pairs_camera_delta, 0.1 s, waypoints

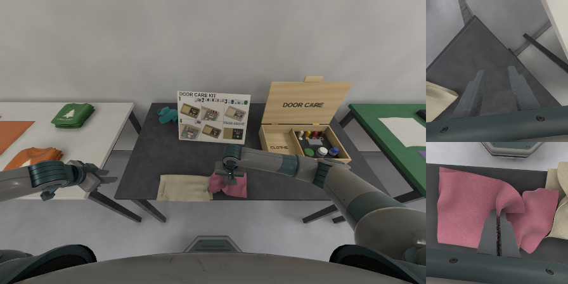R 75 211 795, 0 62 79, -100 -7 5, 3. L -462 153 678, 0 23 97, -82 -56 13, 42. Base. Head 0 52. Camera 771, 0 -62 -79

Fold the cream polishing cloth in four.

R: position x=-2 y=+0 z=+0 rotation rx=+0.1 ry=+0.2 rz=+0.1 grip=+1 | L: position x=+1 y=+0 z=+0 rotation rx=+0.3 ry=-0.3 rz=+0.1 | base forward=+0 left=+0 turn_left=+0.0 | head pan=+0.2 tilt=+0.0
